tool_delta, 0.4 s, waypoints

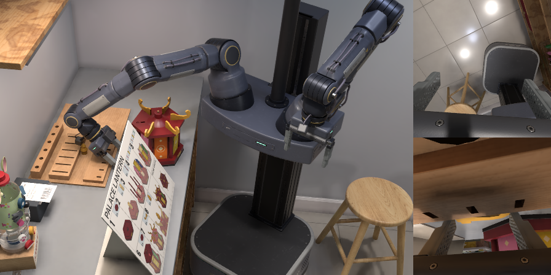R -243 1276 1477, 69 71 -15, 21 0 98, 71. L 334 983 1189, 0 100 0, -82 0 58, 110. Base. Camera 1292, 3 62 79, 100 -5 0

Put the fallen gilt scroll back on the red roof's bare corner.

R483499470487519485490 L500500500
